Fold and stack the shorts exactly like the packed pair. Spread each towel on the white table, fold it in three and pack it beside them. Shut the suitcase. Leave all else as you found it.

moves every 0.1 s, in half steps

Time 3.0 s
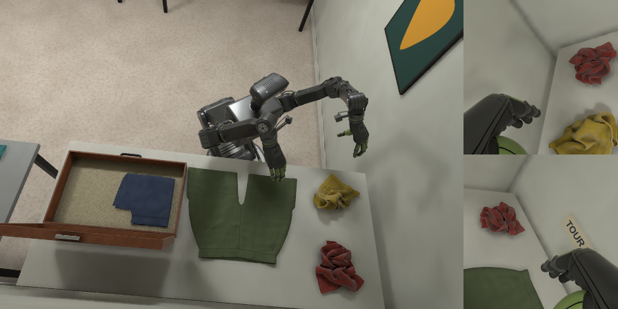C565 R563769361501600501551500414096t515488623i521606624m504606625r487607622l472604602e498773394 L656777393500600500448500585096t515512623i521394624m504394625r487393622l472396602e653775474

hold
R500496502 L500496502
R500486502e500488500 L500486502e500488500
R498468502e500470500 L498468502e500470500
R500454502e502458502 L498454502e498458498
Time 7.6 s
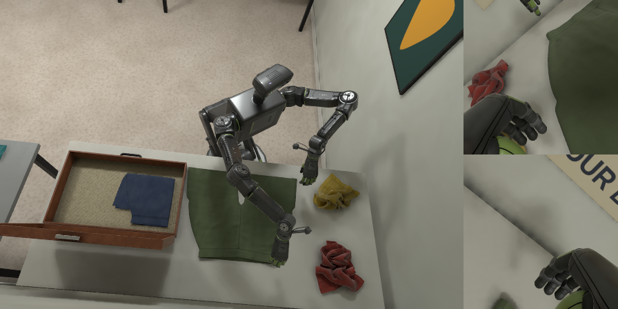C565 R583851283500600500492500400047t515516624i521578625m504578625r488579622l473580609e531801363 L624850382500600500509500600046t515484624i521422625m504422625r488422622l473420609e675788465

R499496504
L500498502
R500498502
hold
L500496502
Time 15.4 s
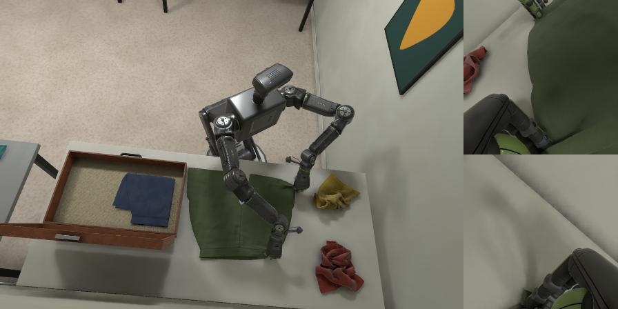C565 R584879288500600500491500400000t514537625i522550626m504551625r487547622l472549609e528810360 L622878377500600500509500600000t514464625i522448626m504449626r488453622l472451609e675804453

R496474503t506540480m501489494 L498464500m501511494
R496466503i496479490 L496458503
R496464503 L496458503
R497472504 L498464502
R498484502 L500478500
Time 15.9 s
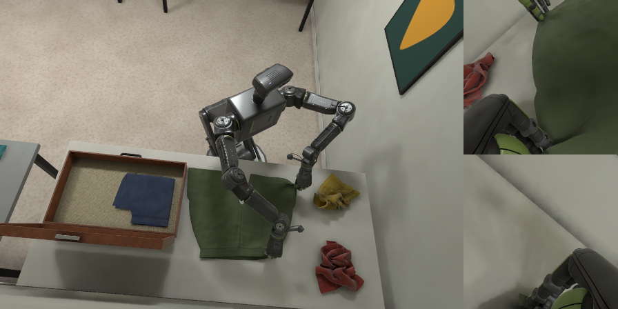C565 R583872289500600500491500400000t513538625i522550626m505551625r487547622l472549609e526807360 L622869377500600500509500600000t514464625i522448626m503449626r488453622l472451609e674798455

R500492502
R500496502
hold
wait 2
L499498504
hold
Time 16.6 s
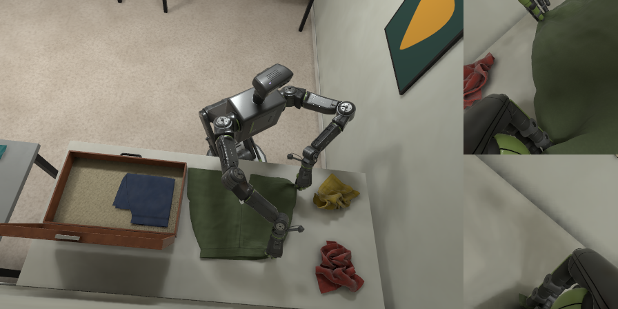C565 R583871289500600500491500400000t513538625i522550626m505551625r487547622l472549609e526806360 L621869377500600500509500600000t514464625i522448626m503449626r488453622l472451609e674798455

hold
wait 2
R498494502 L496482503
R496488503 L490466503e490476499
R494484503 L486458504
R492486503 L484456502
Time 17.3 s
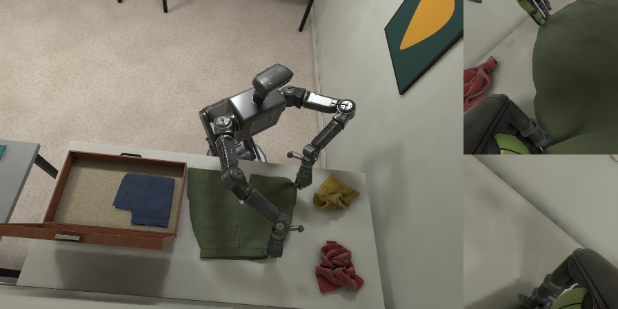C565 R582870289500600500491500400000t513538625i522550626m505551625r487547622l472549609e525805360 L620863377500600500509500600000t514464625i522448626m503449626r488453622l472451609e673794456

R493486505 L484454502
R493484505 L482452502
R492482503 L478452503
R492484503 L474450503
R491484505 L472452504e479470495
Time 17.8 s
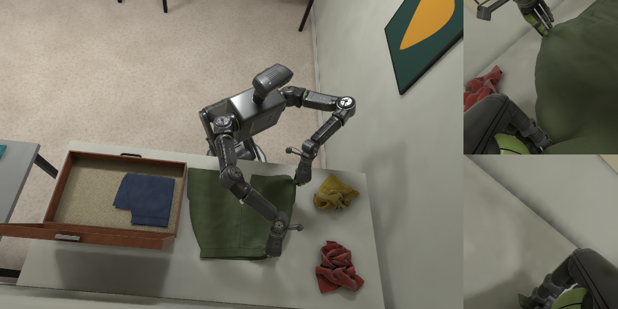C565 R580866289500600500491500400000t513538625i522550626m505551625r487547622l472549609e523803361 L614851377500600500509500600000t514464625i522448626m503449626r488453622l472451609e670788456

R491484505 L470452504
R488484504 L467454507
R488486504 L465456507
R491486505 L462458505502500500500
R489486506 L462460505
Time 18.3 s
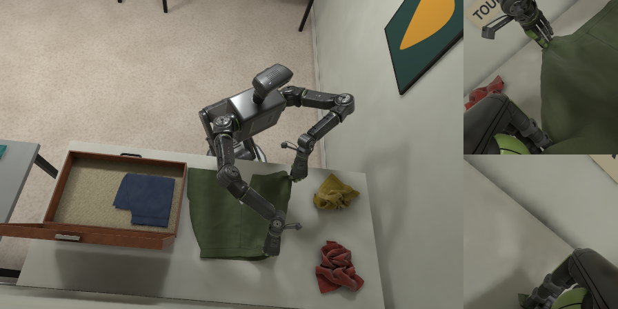C565 R577863290500600500491500400000t513538625i522550626m505551625r487547622l472549609e519801361 L605839377500600500509500600000t514464625i522448626m503449626r488453622l472451609e664780454

R488486504 L460462505
R488488504 L460464505
R491488505 L461468507
R490488503 L463472507e473478494
R490490503 L467474507
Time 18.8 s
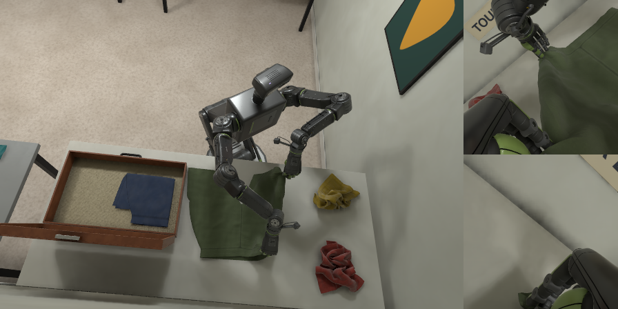C565 R574860290500600500491500400000t513538625i522550626m505551625r487547622l472549609e516799361 L594830378500600501509499600000t514464625i522448626m503449626r488453622l472451609e656775451

R491492505 L471478506
L482488504
L494494503
hold
hold
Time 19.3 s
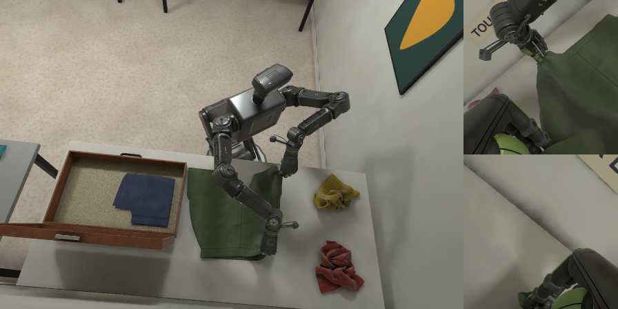C565 R573860290500600500491500400000t513538625i522550626m505551625r487547622l472549609e515799361 L590828379500600501509499600000t514464625i522448626m503449626r488453622l472451609e653773450

R500496502
hold
hold
B499499500
B496494500
B489486500
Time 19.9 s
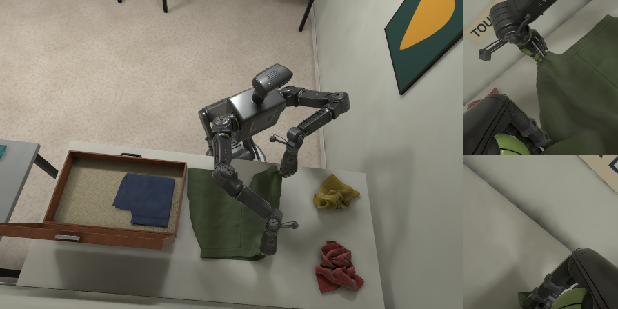C565 R572860291500600500491500400000t513538625i522550626m505551625r487547622l472549609e513799361 L589828379500600501509499600000t514464625i522448626m503449626r488453622l472451609e652773450

B482476500
B475466500
B470459500
B466454500
B464450500
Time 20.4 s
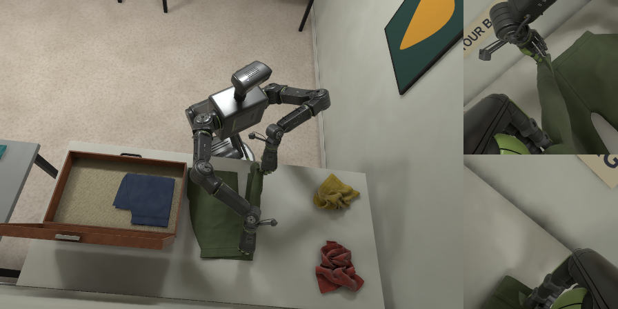C565 R545859293500600500491500400000t513538625i522550626m505551625r487547622l472549609e490799364 L562827382500600501509499600000t514464625i522448626m503449626r488453622l472451609e629772452

B462448500
B462449500
B464451500
B467454500
B471460500
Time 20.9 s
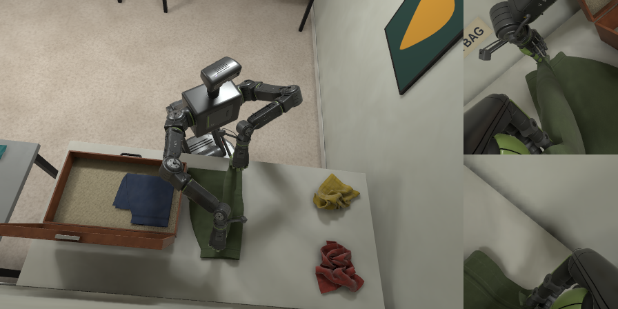C565 R512860296500600500491500400000t513538625i522550626m505551625r487547622l472549609e457799367 L528827384500600501509499600000t514464625i522448626m503449626r488453622l472451609e595773455

B476468500
B482476500
B489485500
hold
hold
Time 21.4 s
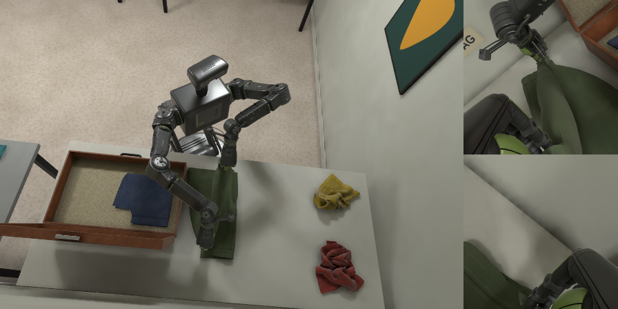C565 R500860297500600500491500400000t513538625i522550626m505551625r487547622l472549609e443799368 L517827386500600501509499600000t514464625i522448626m503449626r488453622l472451609e581773457

B500500500
hold
hold
hold
hold
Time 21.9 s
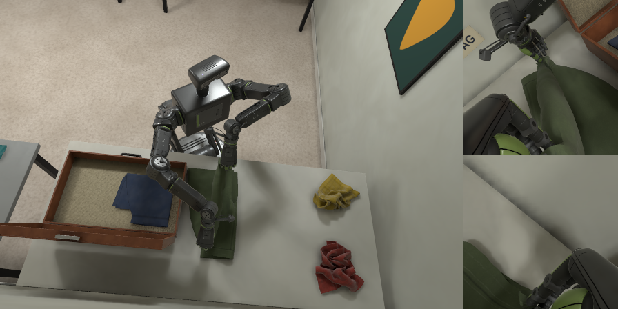C565 R500860297500600500491500400000t513538625i522550626m505551625r487547622l472549609e442799368 L517827385500600501509499600000t514464625i522448626m503449626r488453622l472451609e581772457

hold
hold
hold
hold
hold
